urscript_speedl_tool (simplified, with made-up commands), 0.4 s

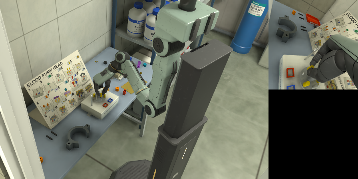R -91 1119 1156, -3 100 -2, -91 -4 -41, 0, tips 19 45 148, 21 71 150, 8 54 76, -14 52 68. Base. Camera 1257, 7 68 73, 100 -10 0

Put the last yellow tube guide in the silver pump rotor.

speedl(in_tool([-0.002, -0.001, 0.033, 0.00, 0.00, 0.00]), a=5)
rq_move(255)
set_thumb([0.000, 0.000, 0.000])
set_index([0.000, 0.000, 0.000])
set_middle([0.000, 0.000, 0.000])
set_ring([0.000, 0.000, 0.000])
set_base([0.000, 0.000, 0.000])
